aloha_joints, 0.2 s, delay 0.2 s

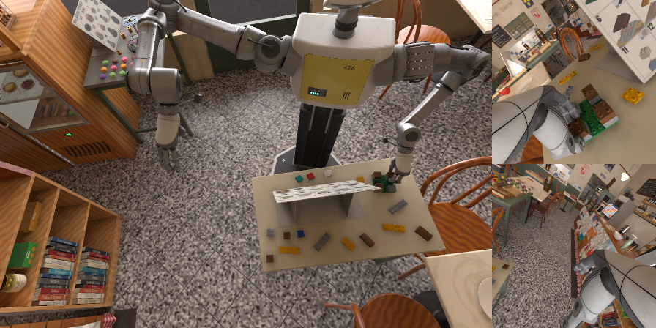R joints 62 112 -55 112 -83 56 -157, 502 -439 557, 0 0 -100, 100 0 0, 104, tips 9 -10 133, 25 112 135, 6 113 135, -11 113 131. L joints -48 53 -32 115 -45 -34 96, 164 385 45, 0 0 -100, -98 -21 0, 34, tips 14 -24 133, 26 -75 135, 7 -75 135, -11 -47 61. Torso joints 871. Base. Camera 834 -46 1268, -42 -21 -88, -26 96 -11
[-0.841, 0.917, -0.562, 2.000, -0.792, -0.593, 1.673, 0.33, 0.014, -0.024, 0.133, 0.026, -0.075, 0.135, 0.007, -0.075, 0.135, -0.011, -0.047, 0.061, 1.088, 1.954, -0.956, 1.957, -1.442, 0.974, -2.732, 1.00, 0.009, -0.010, 0.133, 0.025, 0.112, 0.135, 0.006, 0.113, 0.135, -0.011, 0.113, 0.131, 0.871, 0.000, 0.000, 0.000]

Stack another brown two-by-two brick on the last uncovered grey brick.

[-0.849, 0.926, -0.559, 2.018, -0.785, -0.601, 1.669, 0.37, 0.014, -0.024, 0.135, 0.026, -0.077, 0.135, 0.007, -0.077, 0.135, -0.011, -0.044, 0.070, 1.087, 1.954, -0.957, 1.958, -1.442, 0.973, -2.732, 1.00, 0.009, -0.010, 0.133, 0.025, 0.112, 0.135, 0.007, 0.113, 0.135, -0.011, 0.113, 0.131, 0.871, 0.000, 0.000, 0.000]
